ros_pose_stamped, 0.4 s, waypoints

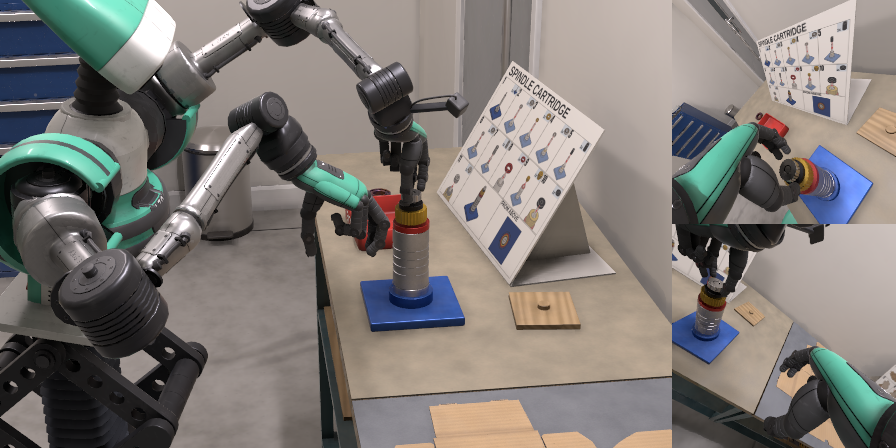R 428 -149 220, 0 0 -100, 98 19 0, 67, tips 15 6 125, 24 87 126, 6 87 126, -10 40 66, -21 39 60. L 511 88 207, 1 -1 -100, -15 -99 1, 42, tips 15 -18 124, 24 -75 125, 6 -75 125, -10 -40 66, -22 -40 59. Camera 600 -1528 875, -12 91 -41, 99 12 -2
right_pose: {position: {x: 0.4283, y: -0.1485, z: 0.2195}, orientation: {x: -0.635, y: -0.772, z: -0.001, w: 0.001}}
right_gripper: {position: 0.0667}
right_thumb: {thumb_x: 0.0153, thumb_y: 0.0058, thumb_z: 0.1246}
right_index: {index_x: 0.0241, index_y: 0.0875, index_z: 0.1256}
right_middle: {middle_x: 0.0063, middle_y: 0.0875, middle_z: 0.1255}
right_ring: {ring_x: -0.0095, ring_y: 0.0401, ring_z: 0.0658}
right_little: {little_x: -0.0214, little_y: 0.0392, little_z: 0.0600}
left_pose: {position: {x: 0.5112, y: 0.0884, z: 0.2070}, orientation: {x: 0.997, y: -0.077, z: 0.006, w: 0.004}}
left_gripper: {position: 0.0417}
left_thumb: {thumb_x: 0.0153, thumb_y: -0.0183, thumb_z: 0.1242}
left_index: {index_x: 0.0242, index_y: -0.0749, index_z: 0.1252}
left_middle: {middle_x: 0.0061, middle_y: -0.0751, middle_z: 0.1255}
left_ring: {ring_x: -0.0098, ring_y: -0.0405, ring_z: 0.0659}
left_little: {little_x: -0.0218, little_y: -0.0395, little_z: 0.0591}

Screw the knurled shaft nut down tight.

right_pose: {position: {x: 0.4286, y: -0.1482, z: 0.2191}, orientation: {x: -0.635, y: -0.772, z: -0.001, w: 0.002}}
right_gripper: {position: 0.0669}
right_thumb: {thumb_x: 0.0153, thumb_y: 0.0058, thumb_z: 0.1247}
right_index: {index_x: 0.0240, index_y: 0.0876, index_z: 0.1256}
right_middle: {middle_x: 0.0063, middle_y: 0.0869, middle_z: 0.1255}
right_ring: {ring_x: -0.0096, ring_y: 0.0402, ring_z: 0.0653}
right_little: {little_x: -0.0212, little_y: 0.0392, little_z: 0.0600}
left_pose: {position: {x: 0.5113, y: 0.0873, z: 0.2081}, orientation: {x: 0.952, y: 0.305, z: 0.005, w: 0.001}}
left_gripper: {position: 0.0420}
left_thumb: {thumb_x: 0.0154, thumb_y: -0.0182, thumb_z: 0.1242}
left_index: {index_x: 0.0242, index_y: -0.0748, index_z: 0.1252}
left_middle: {middle_x: 0.0061, middle_y: -0.0751, middle_z: 0.1254}
left_ring: {ring_x: -0.0098, ring_y: -0.0405, ring_z: 0.0661}
left_little: {little_x: -0.0217, little_y: -0.0395, little_z: 0.0591}
